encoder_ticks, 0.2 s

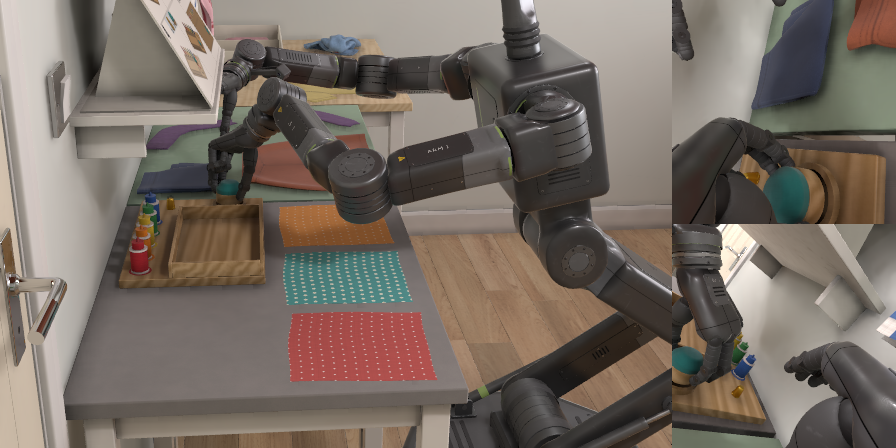R joints 79 54 -55 72 132 -57 -63, 641 -260 909, 27 50 -82, 39 72 57, 96, tips 15 -12 123, 21 106 124, 4 106 125, -13 107 122, -28 104 102. L joints 87 3 -70 80 43 -75 16, 608 -98 831, 24 20 -95, -66 75 0, 44, tips 15 -14 125, 23 -74 126, 7 -74 126, -10 -43 56, -22 -42 51. Torso joints 157. Base. Camera 580 1683 1478, -9 -92 -38, -99 10 0
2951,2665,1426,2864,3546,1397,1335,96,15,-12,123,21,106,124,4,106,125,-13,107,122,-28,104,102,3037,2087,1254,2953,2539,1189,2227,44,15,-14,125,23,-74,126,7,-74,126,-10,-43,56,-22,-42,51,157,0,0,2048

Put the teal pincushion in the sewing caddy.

2951,2665,1426,2865,3546,1397,1335,96,15,-12,123,21,106,124,4,106,125,-13,107,122,-28,104,102,3032,2087,1251,2953,2534,1193,2229,30,16,-33,122,22,-65,124,6,-64,123,-10,-43,56,-21,-41,52,157,0,0,2048
